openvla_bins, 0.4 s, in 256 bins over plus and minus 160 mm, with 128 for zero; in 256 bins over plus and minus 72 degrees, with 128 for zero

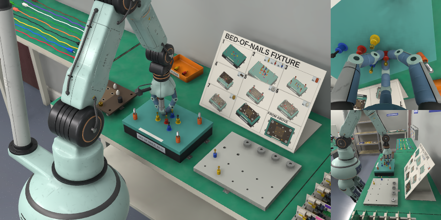R -4 1 1887, 6 77 64, 13 -64 76, 9, tips 0 -12 146, 11 6 146, -11 6 146. Base. Camera 2081, -5 -77 -64

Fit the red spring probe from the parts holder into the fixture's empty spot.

127 114 117 128 128 128 29 128 126 128 131 129 128 124 129 128 128 128 128
